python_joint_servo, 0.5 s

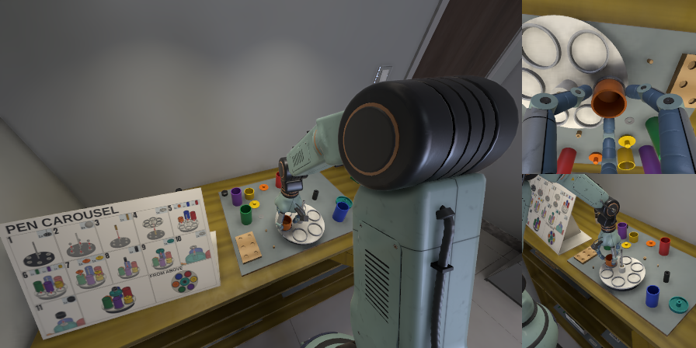R joints 10 14 118 2 42 -75, 401 -69 87, 0 0 -100, 44 90 0, 52, tips 0 -34 146, 29 17 147, -30 17 146. Torso joints 293. Base. Camera 51 177 649, 72 -30 -62, -38 -93 0
arm.servo_j([0.169, 0.240, 2.054, 0.028, 0.729, -1.309])
arm.gripper.move(0.052)
arm.move_thumb(0.000, -0.034, 0.146)
arm.move_index(0.029, 0.017, 0.147)
arm.move_middle(-0.030, 0.017, 0.146)
torso.move(0.293)
base.move(0.000, 0.000, 0.000)

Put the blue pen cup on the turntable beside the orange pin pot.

arm.servo_j([0.170, 0.216, 2.043, 0.027, 0.763, -1.308])
arm.gripper.move(0.059)
arm.move_thumb(0.000, -0.037, 0.146)
arm.move_index(0.033, 0.019, 0.147)
arm.move_middle(-0.033, 0.019, 0.146)
